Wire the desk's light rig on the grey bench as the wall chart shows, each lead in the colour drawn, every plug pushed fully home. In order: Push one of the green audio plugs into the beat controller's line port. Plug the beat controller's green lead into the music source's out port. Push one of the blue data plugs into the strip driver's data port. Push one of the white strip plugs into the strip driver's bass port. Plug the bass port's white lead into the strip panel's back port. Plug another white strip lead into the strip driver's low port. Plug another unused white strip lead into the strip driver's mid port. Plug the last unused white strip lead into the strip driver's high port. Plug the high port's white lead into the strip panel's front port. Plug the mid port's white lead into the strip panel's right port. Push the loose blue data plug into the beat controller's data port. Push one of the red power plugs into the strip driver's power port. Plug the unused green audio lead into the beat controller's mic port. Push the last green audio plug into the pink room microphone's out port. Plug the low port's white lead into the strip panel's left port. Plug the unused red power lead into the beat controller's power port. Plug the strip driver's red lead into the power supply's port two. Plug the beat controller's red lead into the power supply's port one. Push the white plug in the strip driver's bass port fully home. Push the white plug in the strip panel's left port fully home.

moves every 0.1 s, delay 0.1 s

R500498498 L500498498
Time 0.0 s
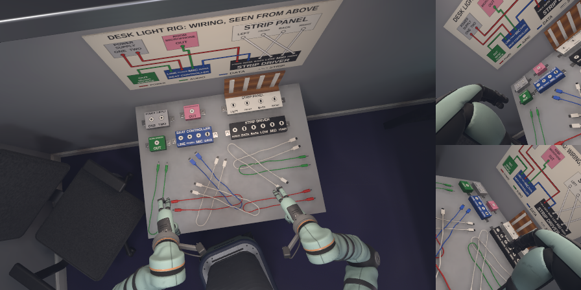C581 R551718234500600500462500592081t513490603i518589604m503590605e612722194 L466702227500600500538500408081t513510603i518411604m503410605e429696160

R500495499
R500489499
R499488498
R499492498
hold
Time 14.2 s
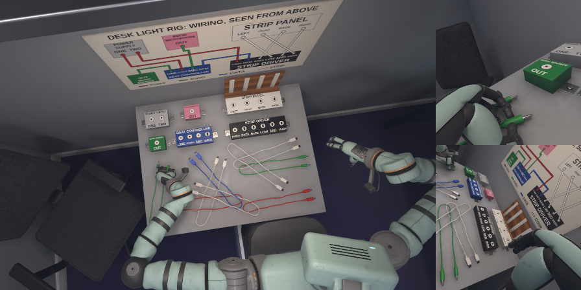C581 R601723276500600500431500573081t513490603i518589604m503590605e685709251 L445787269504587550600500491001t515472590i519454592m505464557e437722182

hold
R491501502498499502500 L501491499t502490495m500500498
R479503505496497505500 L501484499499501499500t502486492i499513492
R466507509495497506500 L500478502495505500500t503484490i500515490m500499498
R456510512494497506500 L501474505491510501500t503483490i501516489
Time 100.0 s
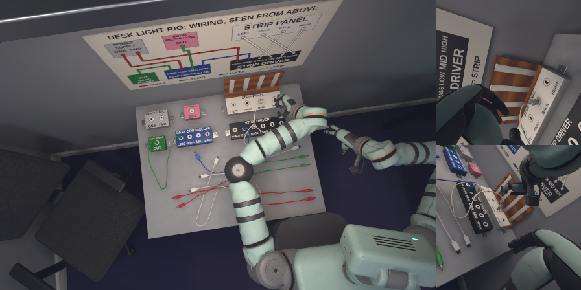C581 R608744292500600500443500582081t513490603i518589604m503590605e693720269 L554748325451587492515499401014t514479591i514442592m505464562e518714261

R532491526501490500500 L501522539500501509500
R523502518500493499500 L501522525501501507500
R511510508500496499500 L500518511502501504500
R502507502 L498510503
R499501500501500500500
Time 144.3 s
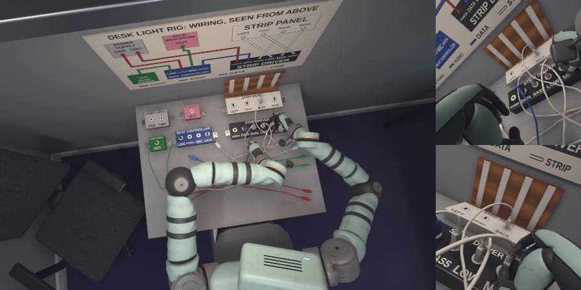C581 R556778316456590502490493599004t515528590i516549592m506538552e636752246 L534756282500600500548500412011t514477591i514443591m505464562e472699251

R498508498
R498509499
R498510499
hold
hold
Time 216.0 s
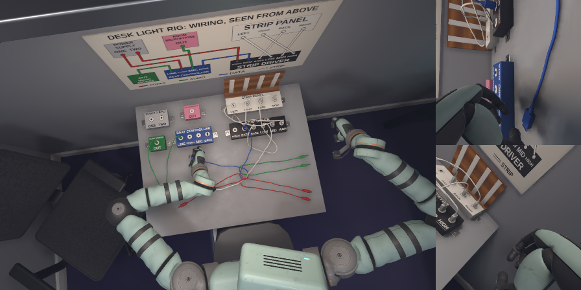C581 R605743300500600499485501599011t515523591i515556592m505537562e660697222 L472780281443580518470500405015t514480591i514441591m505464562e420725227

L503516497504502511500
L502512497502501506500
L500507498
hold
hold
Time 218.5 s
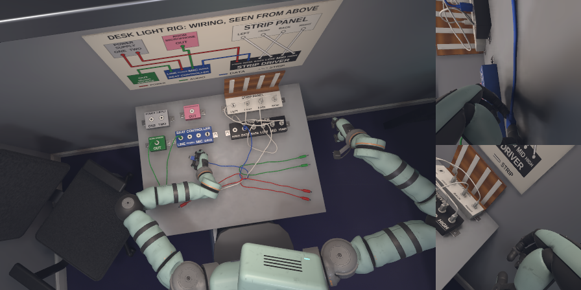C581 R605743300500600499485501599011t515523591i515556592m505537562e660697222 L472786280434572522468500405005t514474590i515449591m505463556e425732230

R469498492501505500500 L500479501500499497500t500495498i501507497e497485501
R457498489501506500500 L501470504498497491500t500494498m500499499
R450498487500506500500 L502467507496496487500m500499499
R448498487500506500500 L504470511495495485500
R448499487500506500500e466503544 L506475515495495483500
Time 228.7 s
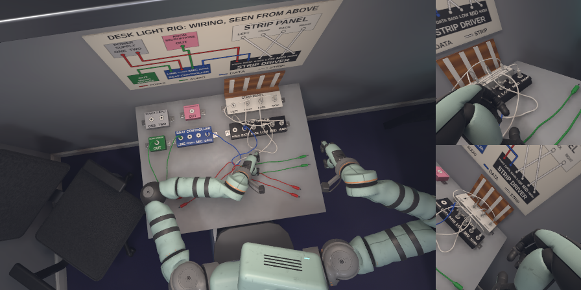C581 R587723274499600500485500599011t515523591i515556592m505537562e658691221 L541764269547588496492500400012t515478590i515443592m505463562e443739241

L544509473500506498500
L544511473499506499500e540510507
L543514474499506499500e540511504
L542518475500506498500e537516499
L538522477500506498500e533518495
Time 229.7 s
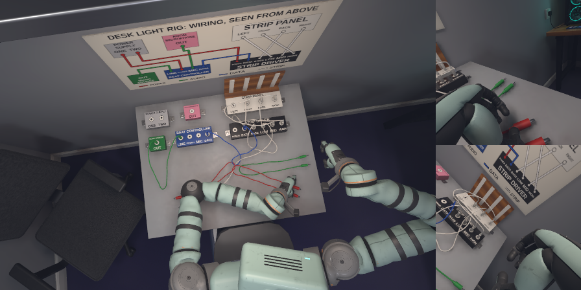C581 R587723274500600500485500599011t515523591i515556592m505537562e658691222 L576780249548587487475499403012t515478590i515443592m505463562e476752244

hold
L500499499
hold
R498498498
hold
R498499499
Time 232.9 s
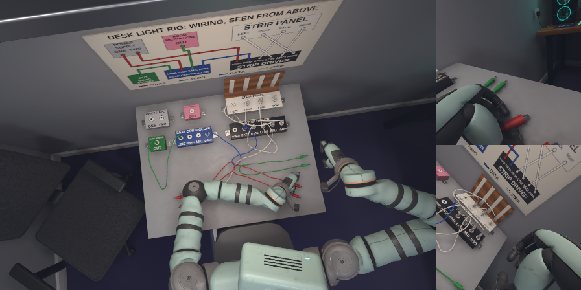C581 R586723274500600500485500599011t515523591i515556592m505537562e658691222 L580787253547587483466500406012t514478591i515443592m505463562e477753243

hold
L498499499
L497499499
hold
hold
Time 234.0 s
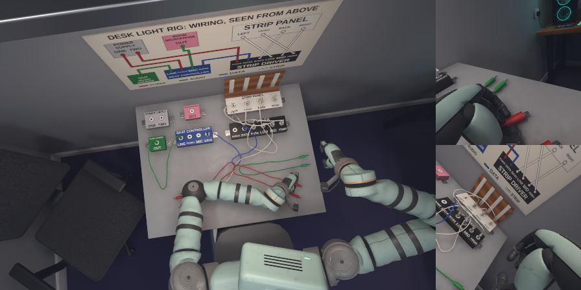C581 R587723274500600500485500599011t515523591i515556592m505537562e658691222 L580787253547587483466500406006t514474591i515448592m505463562e477753243

Lt500498500i501505500
Lt500501499i500502499
Lt501496497i501504497m500500499
Lt501492495i501507495m500500497
Lt501491495i501508495
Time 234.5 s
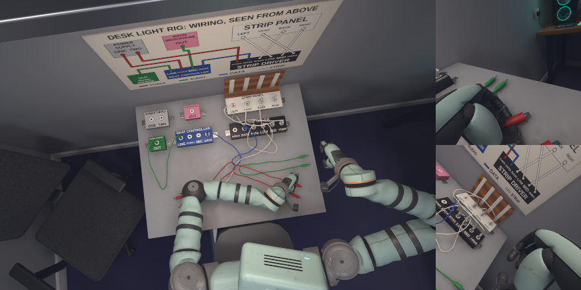C581 R587723274500600500485500599011t515523591i515556592m505537562e658691222 L580787253547587483466500406004t514474590i516452592m505463562e477753243

Lt501490496i501509496m500500497
Lm500500497
hold
Lm500500497
Li502509495
R499499499500497500500 L499495499t502486493i503513492m500500498
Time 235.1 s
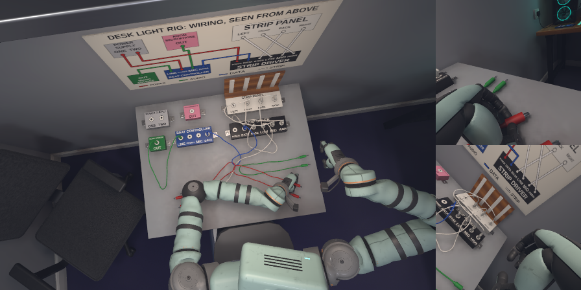C581 R587723274500600500485500599011t515523591i515556592m505537562e658691222 L580787253547587483466500406002t515472590i515453591m506463556e477753243

R498502499500493500500 L497489500t502485492i503514491m500500498
R498508498500490500500 L495479502501502502500t502483491i503516490e497482509
R497515498500486500500 L493468505503506506500m500499498e499466515
R497521498500483500500 L489464510505510510500
R497526498500483500500 L484466515506511512500
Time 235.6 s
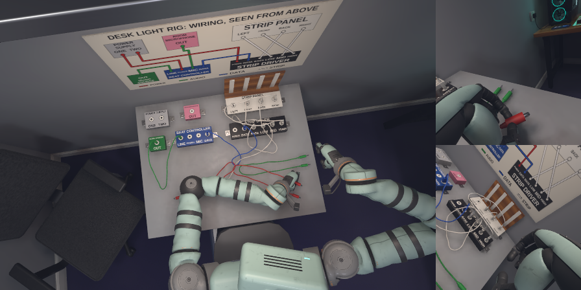C581 R586729274500600500467500594011t515523591i515556592m505537562e659692219 L577777255540590484460501408002t514472590i516453592m506462553e476745247

R496529498500483500500 L481469519506511512500
R495530499500482501500 L477472523506512512500
R495531499500482501500 L473476526507512512500
R496533498501483500500 L472478528508511511500
R496534498501483500500 L471480529508511511500
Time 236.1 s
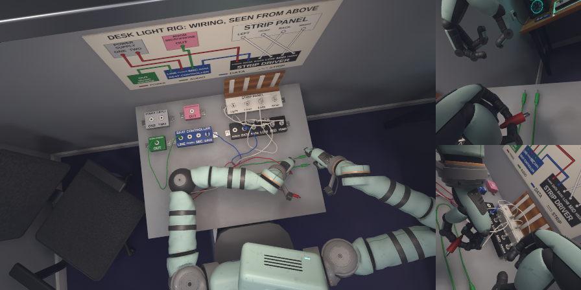C581 R584746274500600499437500578011t515523591i515556592m505537562e661694217 L564762268516598490441501419002t514472590i516453592m506462553e470725252

R496535498500483500500 L469482529508511511500
R497531498500485500500 L468484530509511510500
R498523499500490500500 L468485530510512509500
R498513499500495500500 L468487529510512509500
R499505498 L468488529511511509500
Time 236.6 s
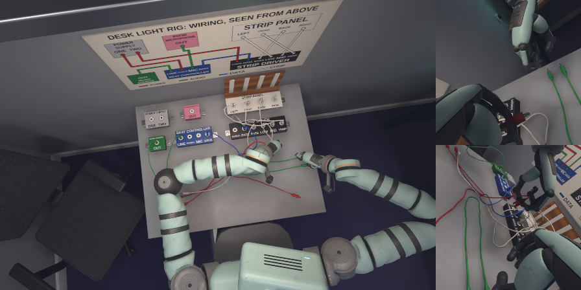C581 R583763274500600499420500560011t515523591i515556592m505537562e661700221 L547754286496600505424501435002t514472590i516453592m506462553e460716251

L468490528511511509500
R499498499 L469492527511511508500
L470493527512511507500
R499498499 L470494526513511507500
L472496523513512506500
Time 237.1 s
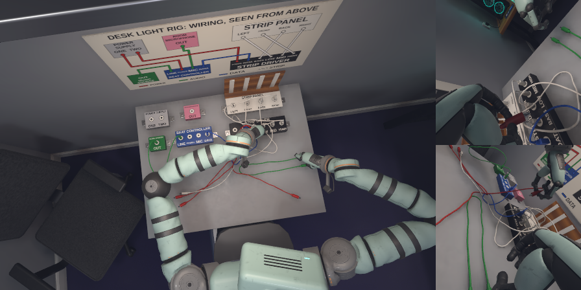C581 R582764274500600499419500559011t515523591i515556592m505537562e661700222 L530750302485595528412501452002t514472590i516453592m506462553e450716248

L474498521513512506500
L476500519513511506500
L478502516513511505500
L481504513513511504500
L484506510513511503500
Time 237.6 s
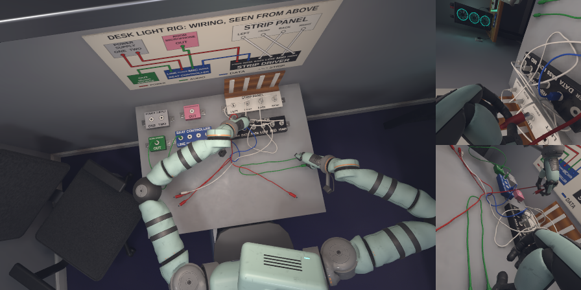C581 R582764274500600500419500559011t515523591i515556592m505537562e661700222 L517750314485583554404500473002t514472590i516453592m506462553e442721244

L488509506513511502500
L492512501514512502500i504517488
L496514496514512502500
L500517492514511501500
L503520490513511500500
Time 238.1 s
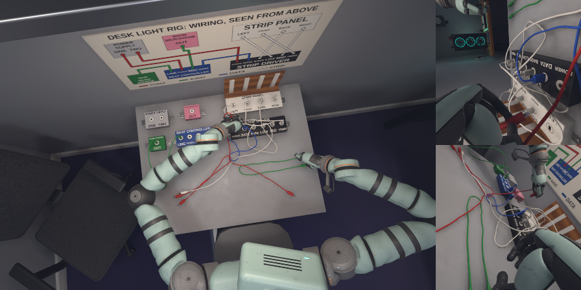C581 R582764274500600499419500559011t515523591i515556592m505537562e661700222 L513757317496566575400500495002t514472590i515454592m506462553e435730239

L506522488513512499500
L506521488511510499500
L505518490507506499500
L503512493
L501505496501501500500
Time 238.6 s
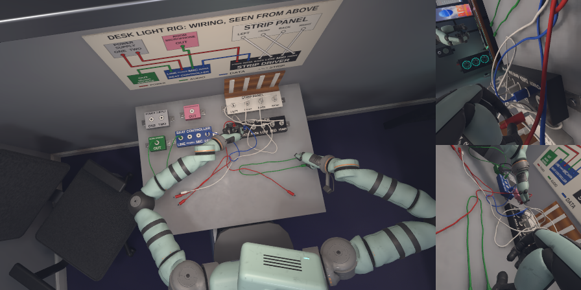C581 R582764274500600499419500559011t515523591i515556592m505537562e661700222 L516768312510551585401500512002t514472590i515454592m506462553e432742233

hold
hold
hold
L501500498501500499500
L502503498503500498500
L502504498503500497500
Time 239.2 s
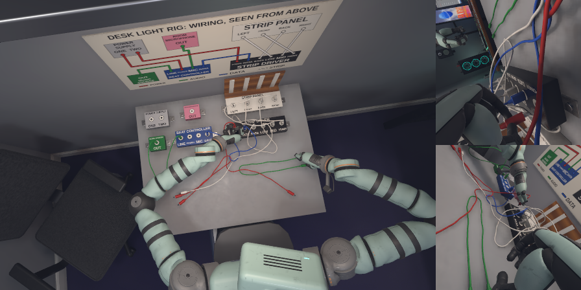C581 R582764274500600499419500559011t515523591i515556592m505537562e661700222 L516769312511550586401501512002t514472590i515454592m506462553e432744232

L502505497502499497500
L501504498
L500503499501500500500
L500503499
L500503498
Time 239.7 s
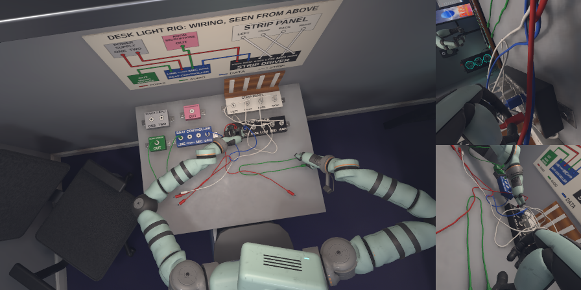C581 R582764274500600499419500559011t515523591i515556592m505537562e661700222 L517772311512547588401503512002t514472590i515454592m506462553e433749230

L499502498
hold
hold
L499500499500500497500t504480488i505519486
L498499499500500495500t505474481i506524479
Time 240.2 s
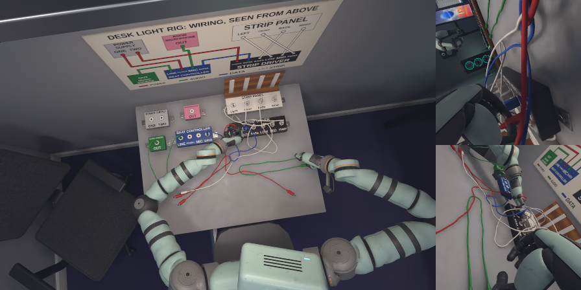C581 R582764274500600500419500559011t515523591i515556592m505537562e661700222 L517773311512546588401503512002t514472590i515453592m506462553e433750230

L498499499t505473480i506524478
hold
hold
L499501499500500499500
L499502499500500498500i506525477
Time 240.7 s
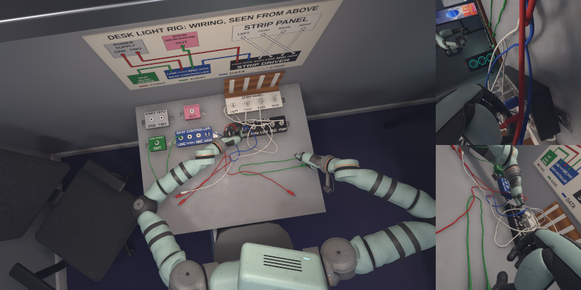C581 R582764274500600500419500559011t515523591i515556592m505537562e661700222 L517773311514546588401508512001t514471590i515453592m506462553e432750229

L499503499
L499504499
L500504500
L500504500t506473479i507526476
L499504499
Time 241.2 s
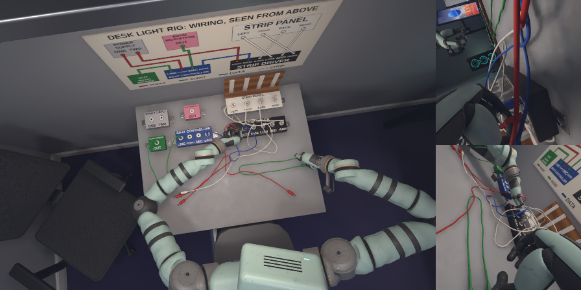C581 R582764274500600500419500559011t515523591i515556592m505537562e661700222 L517774311515545588401510512001t513471590i516453592m506462553e433751229

L499504499
L498505499
L498505499
L498506500
L498506500
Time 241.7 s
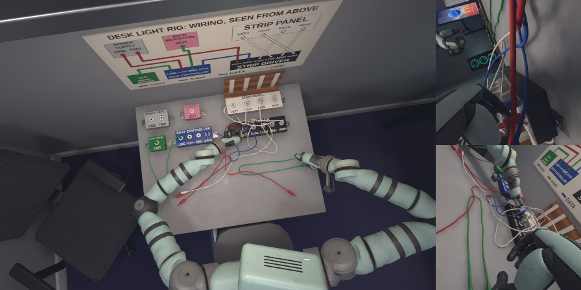C581 R583764274500600500419500559011t515523591i515556592m505537562e661701222 L517774311515545588401510512000t511470590i515453592m506462553e433751229

L498506499
L498507500
L498507500
hold
L497507500
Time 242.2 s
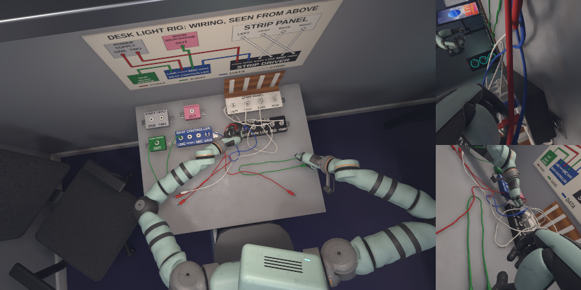C581 R583764274500600500419500559011t515523591i515556592m505537562e661701222 L517775311515545588401510512000t509470590i515453592m506462553e433752229

L497508500
hold
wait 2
L497508500
hold
L497509500
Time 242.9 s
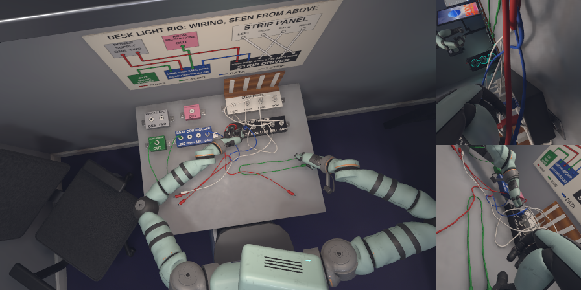C581 R583764274500600500419500559011t515523591i515556592m505537562e661701222 L517775311515545588401510512000t508469589i515453592m506462553e433752229

hold
L497509500
L497509500
L497509500
hold
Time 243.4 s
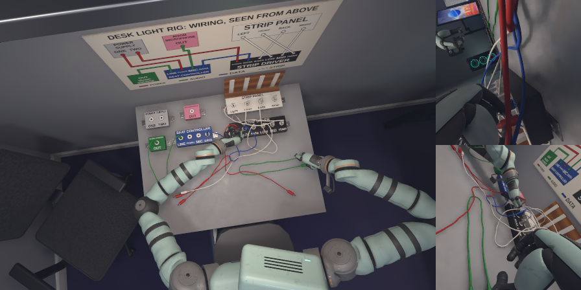C581 R582764274500600500419500559011t515523591i515556592m505537562e661701222 L517776311515545588401510512000t508469589i515453592m506462553e433752229

hold
R495489503500501500500 L499502500t510477484i506524479m500500501
R490478508500503500500 L499499499t508488494i503513490m500501504
R486468512500504500500 L499498499t507502500i500497498m500500506
R483461514501504500500 L499498498500500501500t506508502i499491499m500501508
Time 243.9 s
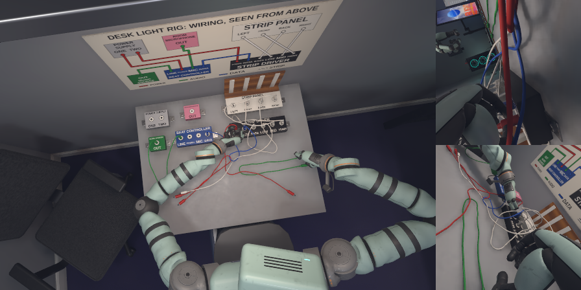C581 R581760276500600499421500561011t515523591i515556592m505537562e660700224 L517776311515546588401510512000t509470589i516453592m506462554e433752229

R481458514501504500500 L501492489501500506500t505509502i498490500
R481458514500504500500 L502483480501500510500t503508502i498492501
R481458515500504500500 L505476475498497507500t501503500i500497500
R480458515501504500500e480492526 L508474474494493503500t500500499i500501500
R479459516501504500500 L509477478491489501500t499498499m500500501
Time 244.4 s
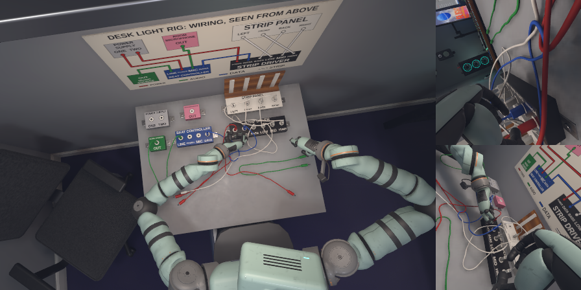C581 R571738284500600500426500567011t515523591i515556592m505537562e654699235 L518770304509548588400500510014t515479591i514442592m506463562e432752228

R479463517500504500500 L509481484489486500500i500501500
R483477514500504500500 L510484487488486499500
R488491509501503500500 L510485488488486499500
R494498504 L510486488489486498500
L510487489489485498500
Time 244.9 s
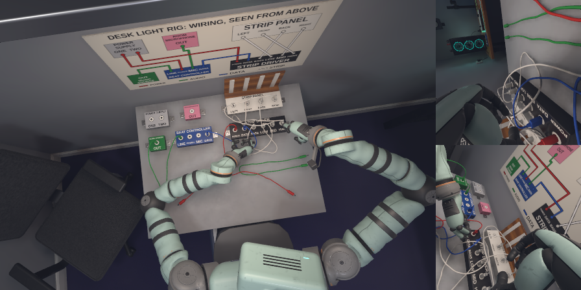C581 R561723293500600500431501572011t515523591i515556592m505537562e643695246 L523761295489564576401499486011t514477590i514444591m506463563e440752234

L510487490488485497500
L510488491488486496500
R499499499 L509489492489486496500
L508489493490486496500
L508489493490486495500
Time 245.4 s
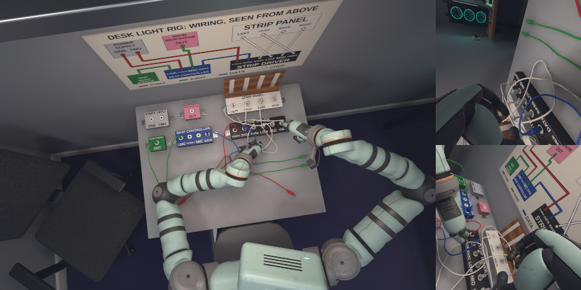C581 R561723293500600500431500572011t515523591i515556592m505537562e643695246 L528755290475580555409500460011t514477590i514444591m506463563e452747242

L509490493490486494500e518493508
L509491493490486493500
L508491493490486493500
L507491493491486492500
L507492494492485492500
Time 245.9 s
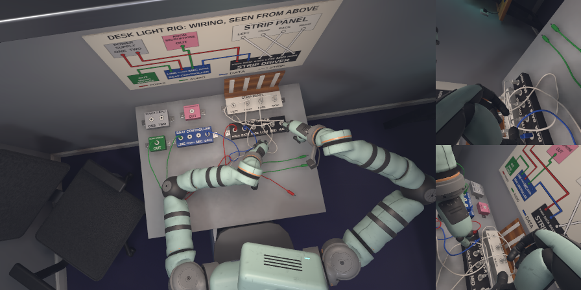C581 R561723293500600500431500572011t515523591i515556592m505537562e643695246 L533751286474591531422499437011t514477590i514444591m506463563e461742247

L507492494492486491500
L507493494492486491500
L506493494493486491500
L506493494494486490500
L506494494494486489500
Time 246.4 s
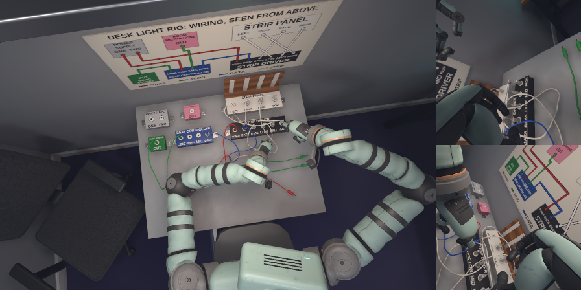C581 R561723293500600500431500572011t515523591i515556592m505537562e643695246 L538748283484598510443499418011t514477590i514444591m506463563e465737249

L506495494494486489500
L506495494495486489500e504502500
L506496494496486489500
L506497494497486489500
L505497494497486489500
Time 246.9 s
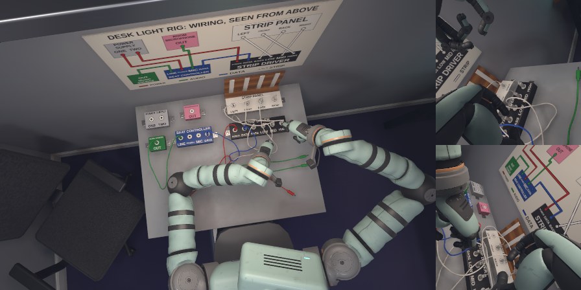C581 R561723293500600500431500572011t515523591i515556592m505537562e643695246 L542746280503600498467500406011t514477590i514444591m506463563e467736249

L505497494498486489500
L505498494498486488500
L504500494499486488500
L504501494499486488500
L504502494500486488500e502513497
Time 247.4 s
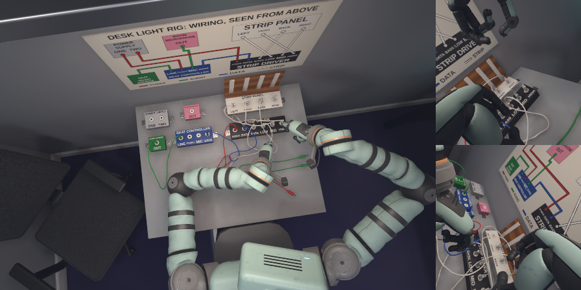C581 R561723293500600500431500572011t515523591i515556592m505537562e643695246 L546746277526597498494500400011t514477590i514444591m506463563e466737249

L504503494501486488500e503515496
L504505495502486488500e502515495
L503506495502487489500e502515494
L502510495501491493500
L501511497501495496500
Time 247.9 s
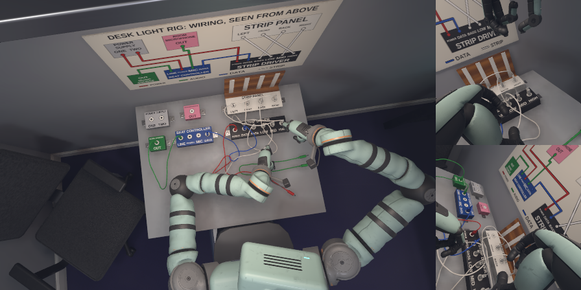C581 R561723293500600500431500572011t515523591i515556592m505537562e643695246 L549748275546588509520500402011t514477590i514444591m506463563e467744247

L500506498
hold
hold
B500499500
B500491500
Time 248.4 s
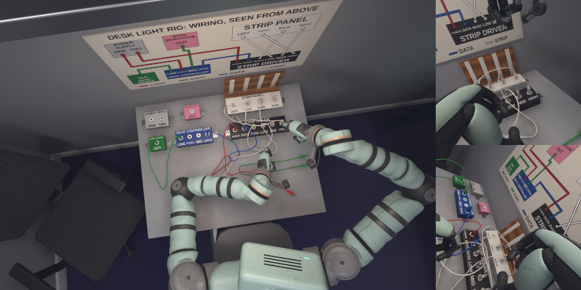C581 R561723293500600500431500572011t515523591i515556592m505537562e643695247 L550752275549586512524500403011t514477590i514444591m506463563e467747246

L500499499 B501477500
B501463500
B501452500
B501447499
B501448499
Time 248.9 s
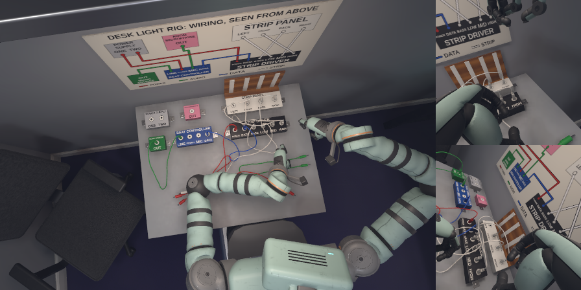C581 R579723296500600500431500572011t515523591i515556592m505537562e658695249 L568752278549586512524500403011t514477590i514444591m506463563e483747248

B501454500
B501465500
B500481500
hold
hold
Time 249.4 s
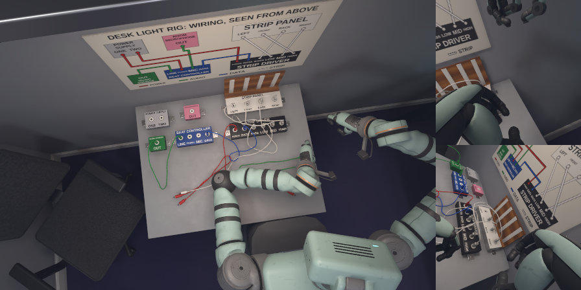C581 R598723300500600500431500572011t515523591i515556592m505537562e678695253 L587752281548587512524500403011t514477590i514444591m506463563e503747252

hold
hold
hold
hold
hold
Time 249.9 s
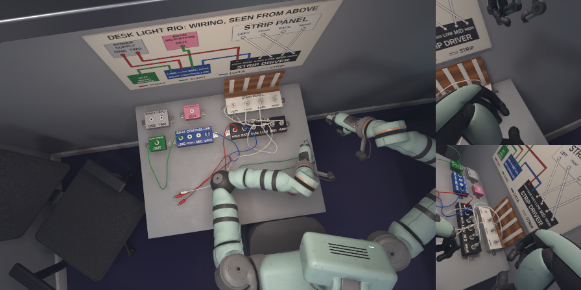C581 R597723299500600500431500572011t515523591i515556592m505537562e679695252 L586752281549587512524500403011t514477590i514444591m506463563e503747252

hold
hold
hold
Le496492503
Le489475508
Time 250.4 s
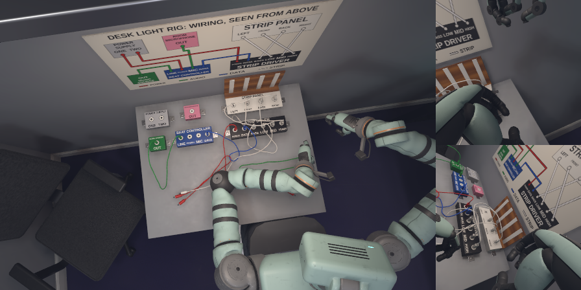C581 R597723299500600500431500572011t515523591i515556592m505537562e679695253 L586752281549586512524500403011t514477590i514444591m506463563e503747252

Le485463510
Le486459509
Le490466506
hold
hold
